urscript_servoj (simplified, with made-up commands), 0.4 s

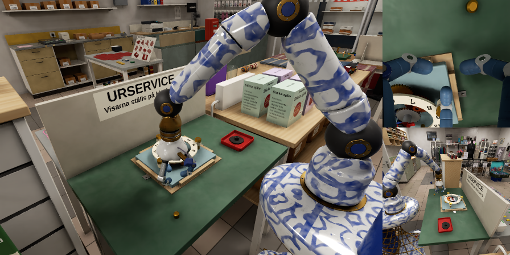R joints -26 31 13 105 -9 44 -6, 428 269 79, 0 1 -100, 64 77 1, 40, tips 0 -28 133, 24 14 132, -25 14 132. Torso joints 524. Base. Camera 11 580 549, 63 -60 -49, -70 -72 -2
servoj([-0.4456, 0.5406, 0.2327, 1.8383, -0.1637, 0.7738, -0.1085])
rq_move(183)
set_thumb([0.000, -0.028, 0.133])
set_index([0.024, 0.014, 0.132])
set_middle([-0.025, 0.014, 0.132])
set_torso([0.524])
set_base([0.000, 0.000, 0.0000])

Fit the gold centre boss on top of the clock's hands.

servoj([-0.6846, 0.5999, 0.1551, 1.9070, -0.1300, 0.6422, 0.3496])
rq_move(182)
set_thumb([0.000, -0.027, 0.133])
set_middle([-0.024, 0.014, 0.132])
set_base([0.000, 0.000, -0.0002])
